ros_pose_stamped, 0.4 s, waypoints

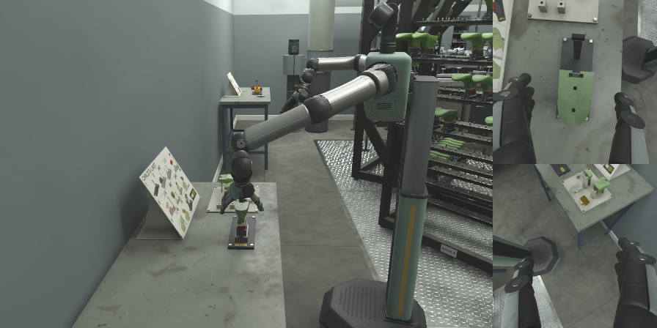R 497 -284 332, 13 61 -78, 98 -20 1, 126, tips 0 -75 145, 23 74 147, 0 74 147, -23 74 147. L 540 551 131, 15 -45 -88, -97 -26 -4, 126, tips 0 74 146, 23 -74 146, 0 -73 147, -23 -74 146. Base. Camera 98 1875 773, 29 -90 -32, -95 -30 -1
right_pose: {position: {x: 0.4973, y: -0.2837, z: 0.3319}, orientation: {x: -0.732, y: -0.597, z: -0.257, w: 0.204}}
right_gripper: {position: 0.1261}
right_thumb: {thumb_x: 0.0000, thumb_y: -0.0753, thumb_z: 0.1451}
right_index: {index_x: 0.0230, index_y: 0.0736, index_z: 0.1467}
right_middle: {middle_x: 0.0000, middle_y: 0.0736, middle_z: 0.1467}
right_ring: {ring_x: -0.0230, ring_y: 0.0736, ring_z: 0.1467}
left_pose: {position: {x: 0.5403, y: 0.5506, z: 0.1308}, orientation: {x: 0.766, y: -0.593, z: 0.206, w: 0.136}}
left_gripper: {position: 0.1261}
left_thumb: {thumb_x: 0.0000, thumb_y: 0.0743, thumb_z: 0.1456}
left_index: {index_x: 0.0230, index_y: -0.0742, index_z: 0.1462}
left_middle: {middle_x: 0.0000, middle_y: -0.0728, middle_z: 0.1472}
left_ring: {ring_x: -0.0230, ring_y: -0.0742, ring_z: 0.1464}
base: {forward: 0.0000, left: 0.0000, turn_left: 0.000}

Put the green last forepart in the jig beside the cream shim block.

right_pose: {position: {x: 0.4972, y: -0.2839, z: 0.3320}, orientation: {x: -0.733, y: -0.594, z: -0.260, w: 0.204}}
left_pose: {position: {x: 0.5433, y: 0.5411, z: 0.1558}, orientation: {x: 0.784, y: -0.565, z: 0.218, w: 0.134}}
left_gripper: {position: 0.1051}
left_thumb: {thumb_x: 0.0000, thumb_y: 0.0620, thumb_z: 0.1452}
left_index: {index_x: 0.0230, index_y: -0.0591, index_z: 0.1464}
left_middle: {middle_x: 0.0000, middle_y: -0.0577, middle_z: 0.1469}
left_ring: {ring_x: -0.0230, ring_y: -0.0596, ring_z: 0.1466}
base: {forward: 0.0000, left: -0.0007, turn_left: 0.000}
